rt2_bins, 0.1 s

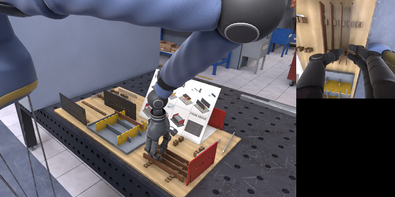R 359 -565 91, 10 -3 -99, -94 33 -10, 12, tips 0 -18 177, 15 17 178, -15 16 179. Base. Camera -389 -810 725, 83 34 -44, 38 -92 2

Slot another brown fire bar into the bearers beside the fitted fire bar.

0 125 125 124 128 128 128 235 128 128 128 128 128 128 128 128 128 128 128 128
